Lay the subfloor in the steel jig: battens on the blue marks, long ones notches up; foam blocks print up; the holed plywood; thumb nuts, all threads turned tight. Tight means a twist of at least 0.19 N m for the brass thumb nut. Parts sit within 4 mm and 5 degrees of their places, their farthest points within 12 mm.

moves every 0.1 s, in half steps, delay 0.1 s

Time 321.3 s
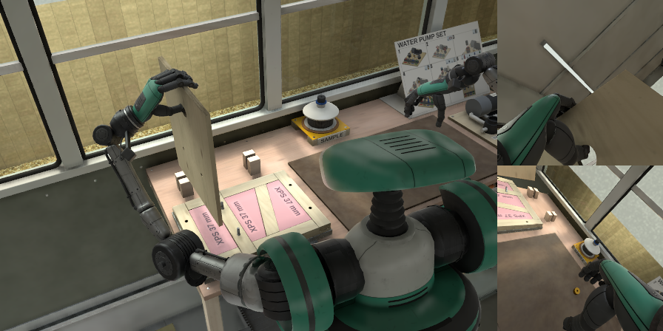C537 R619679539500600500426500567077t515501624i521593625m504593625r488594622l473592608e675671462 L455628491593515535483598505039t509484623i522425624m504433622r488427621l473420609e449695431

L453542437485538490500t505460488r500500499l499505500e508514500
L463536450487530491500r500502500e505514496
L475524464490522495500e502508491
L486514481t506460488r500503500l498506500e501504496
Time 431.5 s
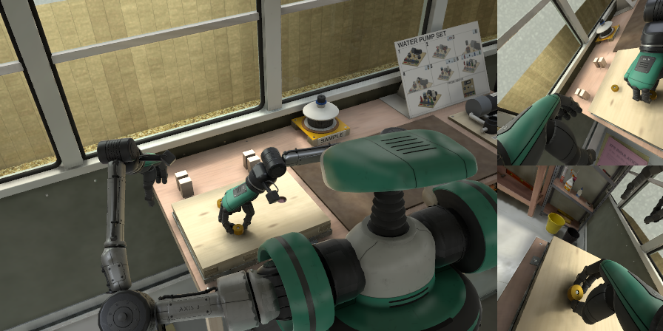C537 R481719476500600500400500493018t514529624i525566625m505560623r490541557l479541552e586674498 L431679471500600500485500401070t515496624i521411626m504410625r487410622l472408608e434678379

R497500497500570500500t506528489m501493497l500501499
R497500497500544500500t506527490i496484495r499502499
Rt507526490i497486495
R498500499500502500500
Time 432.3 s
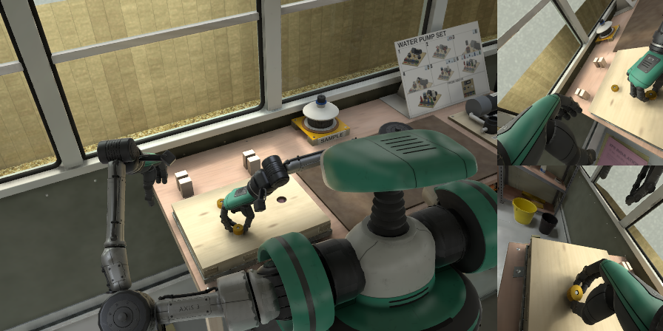C537 R481719476500600500403500524019t514529624i525565625m506561623r490543556l478542551e585670497 L431679471500600500485500401070t515496624i521411626m504410625r487410622l472408608e434678379

R497502497500578500500e459474481
R495502497500566500500t508532487
R496502499500532500500
Rt512532487m500490496
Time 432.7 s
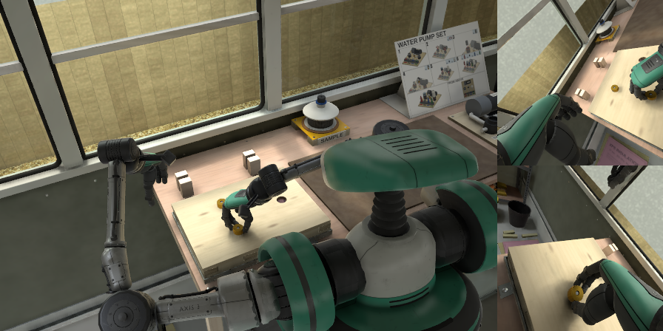C537 R481719476500600500420500559019t510529623i524565625m505561623r490543556l478542551e580667494 L431678470500600500485500401070t515496624i521411626m504410625r487410622l472408608e434677379

Rt513530489i498485495m500491497
hold
R496502499500512500500
R496502499500532500500
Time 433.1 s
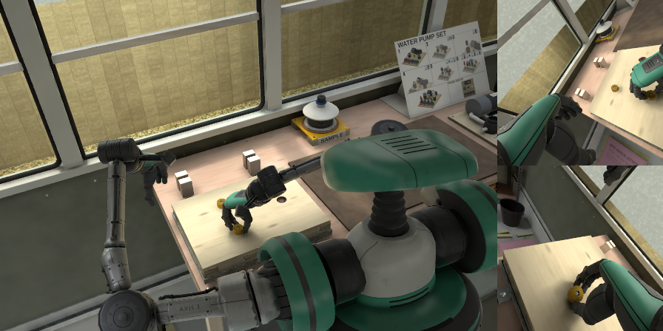C537 R481719476500600500421500561019t511529624i524564625m505561624r490543556l478542551e579667494 L432678471500600500485500401070t515496624i521411626m504410625r487410622l472408608e434677379

R496502499500536500500t514529489m500492496
R496502499502524499500t515527490i497486495m500493497
Rm500494497
Rt516527490
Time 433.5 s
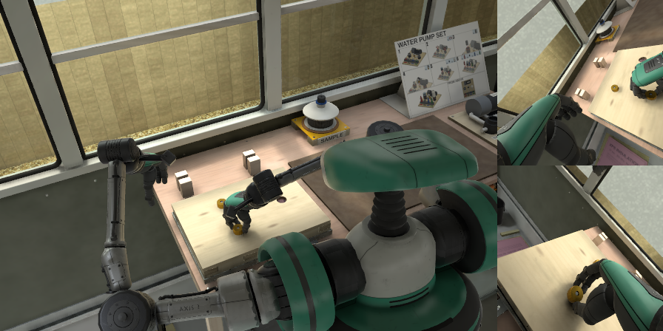C537 R481719476500600500432500573018t510529623i524564625m505559623r490543556l478542551e576666492 L432678471500600500485500401070t515496624i521411626m504410625r487410622l472408608e434677379

Rt516528489i497486495
R493502498500504500500
R493502498498522501500t517529489i497485495m500494498
R493502498500538500500
R493502498500532500500t518530488
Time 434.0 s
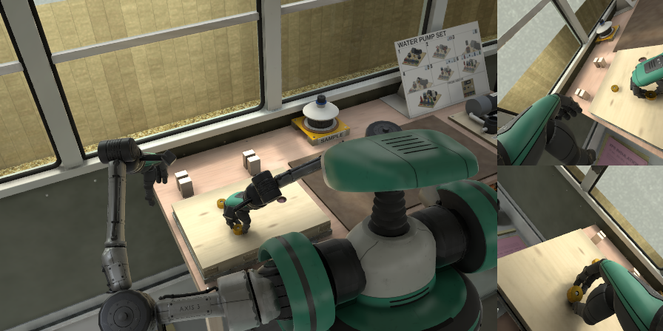C537 R482719476500600500442501581017t510529623i524564625m505558623r490543556l478542551e573666491 L432678471500600500485500401070t515496624i521411626m504410625r487410622l472408608e434677379

Rt519529488m500495498
Rm500496498
Rt519528489i497486495
hold
